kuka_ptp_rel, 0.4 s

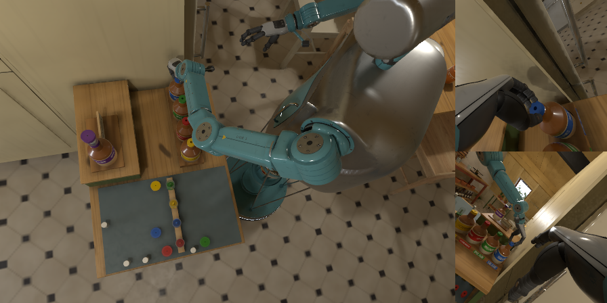R joints -2 71 -36 125 35 -7 16, 355 -201 311, 33 34 -88, 62 63 48, 96, tips 15 -12 123, 21 106 124, 4 106 125. L joints 49 9 -71 59 24 -46 41, 550 31 179, 1 0 -100, -95 32 -1, 21, tips 15 -28 124, 24 -66 125, 6 -63 125. Torso joints 528. Base. Camera 165 535 1194, 4 -33 -94, -83 -54 15

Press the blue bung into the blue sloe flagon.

R: PTP_REL {A1 0.39, A2 0.02, A3 -0.35, A4 -0.14, A5 0.18, A6 0.05, A7 -0.06}
L: PTP_REL {A1 -0.30, A2 -0.29, A3 -0.04, A4 -1.01, A5 -0.14, A6 0.85, A7 -0.16}
L: GRIP(25.7)
L: SET_thumb({thumb_x -1.4, thumb_y 22.7, thumb_z 7.2})
L: SET_index({index_x 2.1, index_y -13.3, index_z 4.0})
L: SET_middle({middle_x 0.3, middle_y -11.1, middle_z 4.4})
